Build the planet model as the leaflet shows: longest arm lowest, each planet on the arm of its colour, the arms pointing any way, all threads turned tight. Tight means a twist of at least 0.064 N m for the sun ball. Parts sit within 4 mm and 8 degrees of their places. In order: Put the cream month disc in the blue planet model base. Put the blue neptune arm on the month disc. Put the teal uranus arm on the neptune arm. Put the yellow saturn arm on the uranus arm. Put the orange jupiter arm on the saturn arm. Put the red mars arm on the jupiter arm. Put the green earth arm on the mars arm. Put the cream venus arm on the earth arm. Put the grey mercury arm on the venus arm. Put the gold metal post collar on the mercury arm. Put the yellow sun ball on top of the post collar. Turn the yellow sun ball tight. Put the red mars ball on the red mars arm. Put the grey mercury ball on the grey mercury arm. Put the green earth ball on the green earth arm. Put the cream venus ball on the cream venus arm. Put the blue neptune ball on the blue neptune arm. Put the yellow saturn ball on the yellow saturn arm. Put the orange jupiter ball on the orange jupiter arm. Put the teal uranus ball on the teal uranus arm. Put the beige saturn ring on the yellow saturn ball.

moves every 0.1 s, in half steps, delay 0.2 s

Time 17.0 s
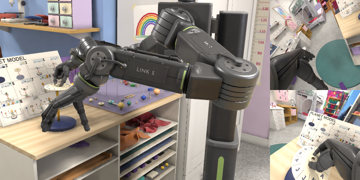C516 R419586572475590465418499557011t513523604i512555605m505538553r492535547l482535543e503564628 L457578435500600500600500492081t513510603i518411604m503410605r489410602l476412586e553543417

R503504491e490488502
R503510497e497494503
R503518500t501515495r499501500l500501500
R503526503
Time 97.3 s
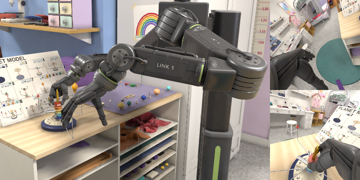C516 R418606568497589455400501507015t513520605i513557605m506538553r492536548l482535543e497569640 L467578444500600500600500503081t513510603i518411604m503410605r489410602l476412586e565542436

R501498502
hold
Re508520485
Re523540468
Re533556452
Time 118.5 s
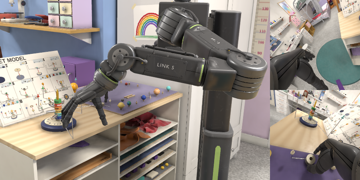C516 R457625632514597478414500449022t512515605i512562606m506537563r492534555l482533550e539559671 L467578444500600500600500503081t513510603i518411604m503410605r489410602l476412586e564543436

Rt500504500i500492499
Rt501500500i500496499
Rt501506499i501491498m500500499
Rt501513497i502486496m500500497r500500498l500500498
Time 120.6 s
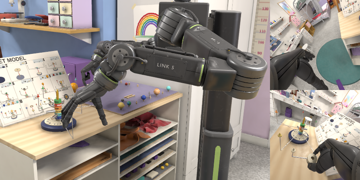C516 R443597615509597476406500466015t513519604i514556606m506538553r492534548l482535543e527559669 L467578444500600500600500503081t513510603i518411604m503410605r489410602l476412586e564543436

R428466383498524501500e392514424
R430472379498524501500e390494425
R428478380498524501500e390478425
R433484389500524500500e398470426
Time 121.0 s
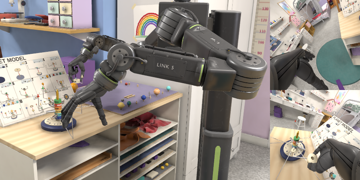C516 R429587595505596474402501481015t513519604i514555606m506538553r491535547l482535543e505564654 L467578444500600500600500504081t513510603i518411604m503410605r489410602l476412586e564543436

R439492402501522502500e416476425
R451500423501516502500e439486434
R466506447500510503500
R480508470500506503500
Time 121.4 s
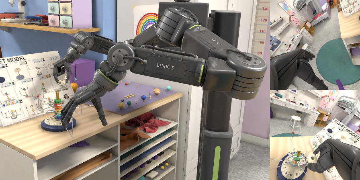C516 R419585579503596474400501493015t513519604i514555606m506538553r491535547l482535543e493561645 L467578444500600500600500504081t513510603i518411604m503410605r489410602l476412586e564543436

hold
hold
hold
R503500500
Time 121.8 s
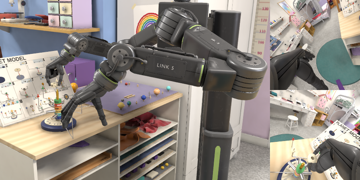C516 R414586572501597474400500498015t513519604i514555606m506538553r491535547l482535543e488561638 L467578444500600500600500503081t513510603i518411604m503410605r489410602l476412586e565543436

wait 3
R503498503
R502498506
hold
hold
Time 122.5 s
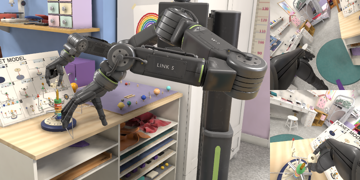C516 R414586572500597474400500498015t513519604i514555606m506538553r491535547l482535543e488561638 L467578444500600500600500503081t513510603i518411604m503410605r489410602l476412586e565543436

hold
R510500494t503518495r500501499
R518502487
R524502482e500502497
R524502482e498496501
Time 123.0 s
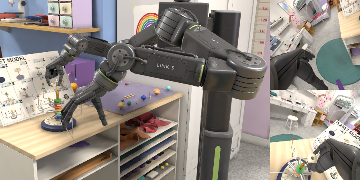C516 R414586572500597474400500498015t513519604i514555606m506538553r491535547l482535543e488561638 L467578444500600500600500503081t513510603i518411604m503410605r489410602l476412586e565543436

R517502489e497490505
R512506495e495488507
R506512500
R504520502
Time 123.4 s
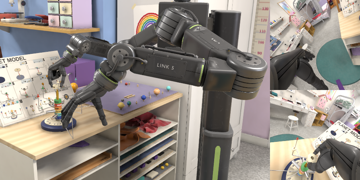C516 R418587569500597474400500498015t514519604i514555606m506538553r491536547l482535543e488561639 L467578444500600500600500503081t513510603i518411604m503410605r489410602l476412586e565543436

R501526502t500517495
R501532502
R501540502
R504546502
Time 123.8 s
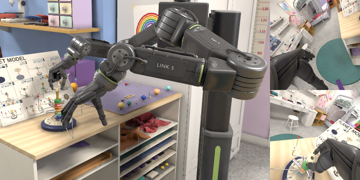C516 R418590569500597474400500498015t514519604i514556606m506538553r491536547l482535543e489561639 L467578444500600500600500503081t513510603i518411604m503410605r489410602l476412586e565543436

R504542502
R503532503
R501518502
hold
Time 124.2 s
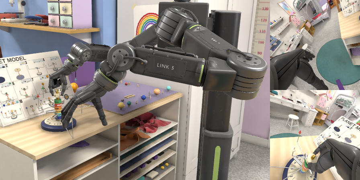C516 R418597569501597474400500498015t514519604i514556606m506538553r491536547l482535543e490563639 L467578444500600500600500503081t513510603i518411604m503410605r489410602l476412586e565543436

hold
hold
hold
Re508520488
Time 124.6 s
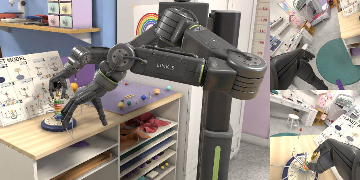C516 R418599569500597474400500498015t514519604i514556606m506538553r491536547l482535543e491564638 L467578444500600500600500503081t513510603i518411604m503410605r489410602l476412586e565543436

Re520542470
Re531558456
Re535562445
Re532558445
hold
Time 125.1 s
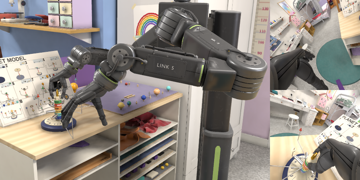C516 R418599569501597474400500498015t513519604i514555606m506538553r491536547l482535543e493569635 L467578444500600500600500503081t513510603i518411604m503410605r489410602l476412586e564543436

hold
hold
hold
hold
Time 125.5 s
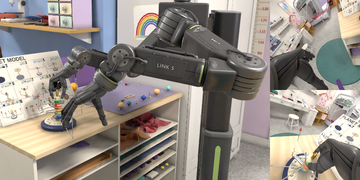C516 R418599569501597474400500498015t513519604i514555606m506538553r491536547l482535543e497576628 L467578444500600500600500503081t513510603i518411604m503410605r489410602l476412586e564543436

Rt501510498i500490497
Rt500501500i500499500
Rt500499500i500501500
Rt500499500i501501500
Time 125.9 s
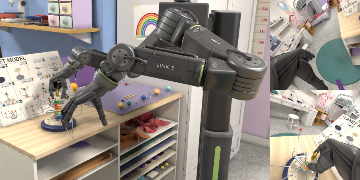C516 R418599569500597474400500498015t513519604i513556606m506538553r491536547l482535543e498577628 L467578444500600500600500503081t513510603i518411604m503410605r489410602l476412586e564543436

Rt500498500i501502500
Rt500498500i501502500
Rt500497500i500503500
Rt500499500i500504500m500499502r500500501l500500501
Rt500501500i499503500m500499506r500498505l501498502
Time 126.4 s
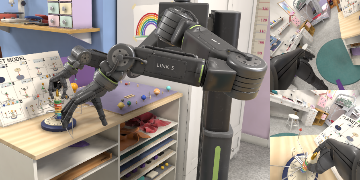C516 R418599569500597474400500498020t513516604i514559606m506538553r491536547l482535543e498577628 L467578444500600500600500503081t513510603i518411604m503410605r489410602l476412586e564543436

Rm500498506r500499504l500499504
R504494505500502500500t500498500i499504499m500499506r500498504l500499503
R505484512498504501500m499500504r500500504
R510474528494506502500r500500504l500500501
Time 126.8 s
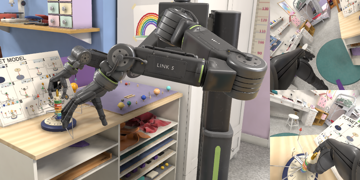C516 R418599569500597474400500498021t513516604i513562606m506536558r491534551l482533546e498577628 L467578444500600500600500503081t513510603i518411604m503410605r489410602l476412586e564543436

R517470554490510503500m500501502l500500501
R527468582487512506500l501500501
R533468608487514506500l501500501
R540468626487514506500l500500501
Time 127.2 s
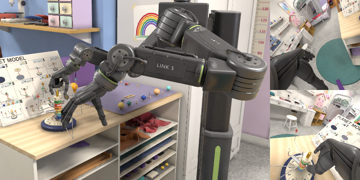C516 R419595574498596471400499502025t513513604i513566605m505537562r491534555l482533547e499577631 L467578444500600500600500503081t513510603i518411604m503410605r489410602l476412586e564543436

R544468633488516505500l500500501
R547466636490516503500l500500501
R548462635493516501500l500500501
R550458633496514498500
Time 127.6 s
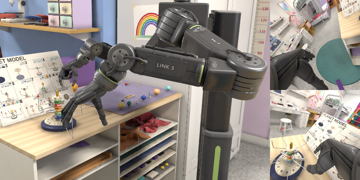C516 R425590593492593464401496511026t513513604i513566605m506537562r491534555l482533548e510577644 L467578444500600500600500503081t513510603i518411604m503410605r489410602l476412586e564543436

R550454631499514496500e568432597
R553448628502514493500l501500501e566416596
R555444624504516492500e566406591
R561442622507516489500e568388587
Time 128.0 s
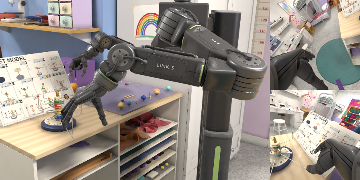C516 R433584615489592463402496519026t513513604i513566605m506537562r491534555l482533549e523571658 L467578444500600500600500503081t513510603i518411604m503410605r489410602l476412586e564543436

R566444619508516488500e574378579
R567452608510514487500t500499500i500501500e574378566
R561466588508512488500e571390550
R554480567506510492500
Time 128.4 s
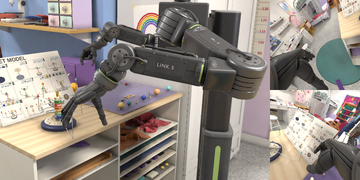C516 R443575635491594467404501528026t513513604i513566605m506537562r491534555l482533550e534554673 L467578444500600500600500503081t513510603i518411604m503410605r489410602l476412586e564543436

R549488558505510493500e556394526
R547494549505508493500e553420516
R556504547505508496500
R565516550505510496500
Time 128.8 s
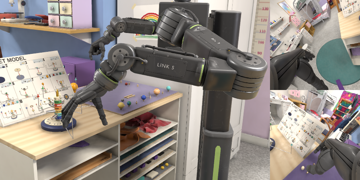C516 R452571646493595471406504535027t513513604i513566605m506537562r491534555l482533550e545536680 L467578444500600500600500503081t513510603i518411604m503410605r489410602l476412586e564543436

R579532559504514499500
R594550562506516500500
R606568560504520502500
R612582552504520502500e626584410
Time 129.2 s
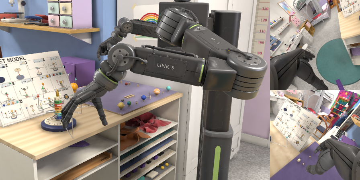C516 R461574654492596472408504539027t513513604i513567605m506537562r491534555l482533550e557542678 L467578444500600500600500504081t513510603i518411604m503410605r489410602l476412586e564543436

R614588545504522502500
R613592538504522502500
R614592532504524502500
R614594527503524500500
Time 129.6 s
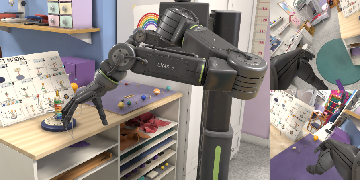C516 R481589663487596475414501551027t513513604i513567605m506537562r491534555l482533550e581560659 L467578444500600500600500503081t513510603i518411604m503410605r489410602l476412586e564543436

R614592524503524500500e588530371
R613592520504524499500e574526370
R608586516503522497500e554532366
R597578513503520497500e538524384
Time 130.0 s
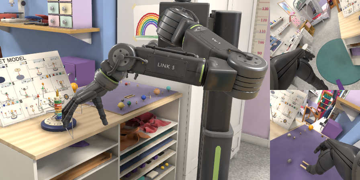C516 R499604668483596479421500562027t513513604i513567605m506537562r491534555l482533550e597564640 L468578444500600500600500503081t513510603i518411604m503410605r489410602l476412586e564543436

R579564510500516497500e526514410
R558548506e517508436
R536530506500506500500e508506460
R518516503
